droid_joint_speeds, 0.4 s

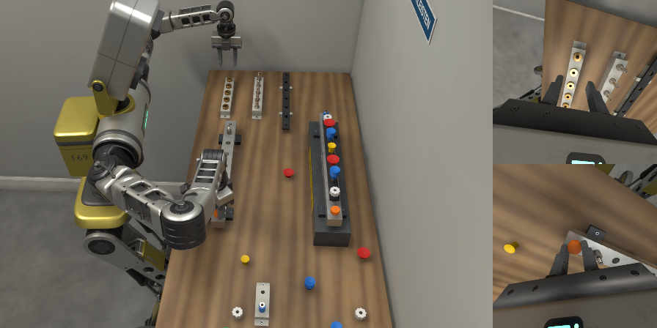R joints 113 49 -118 136 -87 72 51, 301 -165 67, 0 0 -100, -52 85 0, 24. L joints 73 91 -64 94 -89 99 -93, 351 524 131, 0 0 -100, 99 -12 0, 44. Torso joints 387. Base. Camera 354 -1013 1113, 3 70 -71, 100 -5 -2

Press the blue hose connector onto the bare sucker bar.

[0.02, 0.00, 0.01, 0.00, 0.03, 0.01, 0.00, 0.66, 0.00, 0.00, 0.00, 0.00, 0.00, 0.00, 0.00, 0.60, 0.000, 0.000, 0.000, 0.000]
